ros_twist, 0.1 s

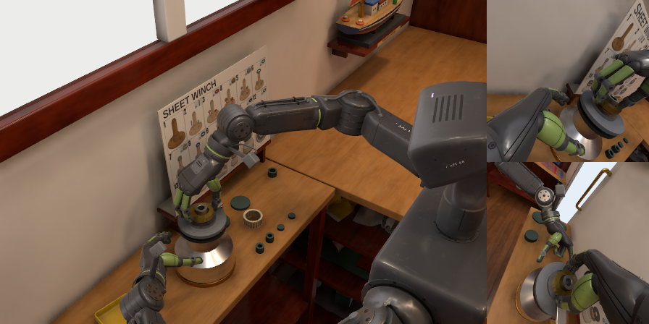R 537 29 179, -1 -2 -100, 42 91 -2, 46, tips 15 14 124, 24 75 125, 6 76 125, -10 41 62, -21 39 56. L 543 96 107, -12 -90 -43, -99 12 2, 88, tips 15 5 125, 24 -98 125, 7 -98 125, -10 -41 66, -21 -39 60. Base. Camera -53 669 979, 47 -64 -61, -81 -59 0

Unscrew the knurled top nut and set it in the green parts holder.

right_twist: {linear: {x: -0.001, y: -0.003, z: 0.013}, angular: {x: -0.03, y: -0.02, z: 0.34}}
right_gripper: {position: 0.031}
right_thumb: {thumb_x: 0.000, thumb_y: 0.000, thumb_z: 0.000}
right_index: {index_x: 0.000, index_y: 0.000, index_z: 0.000}
right_middle: {middle_x: 0.000, middle_y: 0.000, middle_z: 0.000}
right_ring: {ring_x: 0.000, ring_y: 0.000, ring_z: 0.000}
right_little: {little_x: 0.000, little_y: 0.000, little_z: 0.000}
left_twist: {linear: {x: 0.000, y: 0.000, z: 0.000}, angular: {x: 0.00, y: 0.00, z: 0.00}}
left_gripper: {position: 0.088}
left_thumb: {thumb_x: 0.000, thumb_y: 0.000, thumb_z: 0.000}
left_index: {index_x: 0.000, index_y: 0.000, index_z: 0.000}
left_middle: {middle_x: 0.000, middle_y: 0.000, middle_z: 0.000}
left_ring: {ring_x: 0.000, ring_y: 0.000, ring_z: 0.000}
left_little: {little_x: 0.000, little_y: 0.000, little_z: 0.000}
cmd_vel: {linear: {x: 0.000, y: 0.000}, angular: {z: 0.00}}
